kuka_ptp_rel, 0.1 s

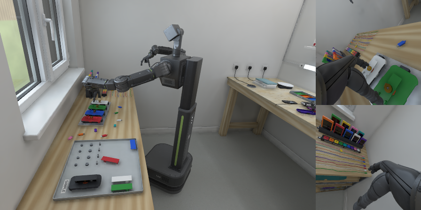R joints 102 72 -91 126 69 -75 56, 481 -266 1082, 0 -1 -100, 100 0 0, 81, tips 13 -11 103, 20 90 104, 5 89 105, -8 34 55, -18 33 50. L joints 60 53 -61 56 109 -76 -81, 562 374 893, 0 0 -100, -29 96 0, 81, tips 13 10 103, 20 -87 105, 6 -89 105, -8 -34 56, -18 -33 50. Torso joints 738. Base. Camera -483 1432 1525, 38 -83 -42, -89 -45 8

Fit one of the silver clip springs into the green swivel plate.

R: GRIP(80.1)
SET_base({forward 5.9, left -6.8, turn_left 3.11})
